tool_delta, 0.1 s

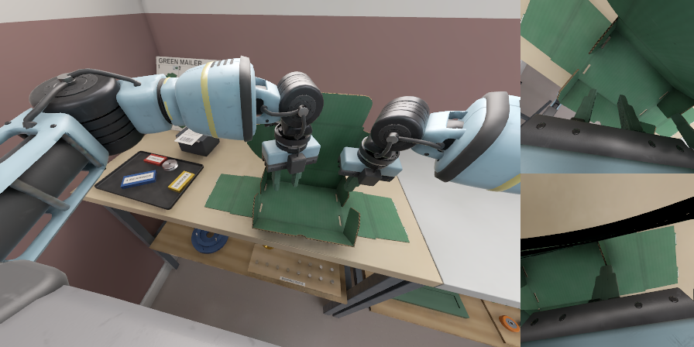R 241 353 307, 2 98 18, 98 2 -19, 0. L 64 325 292, 1 100 0, 97 -1 26, 39. Base. Head 12 45. Camera 435, 0 71 71, 100 0 0

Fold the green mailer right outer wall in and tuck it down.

R500502512500499500500 L491475487501500450495 B500500500
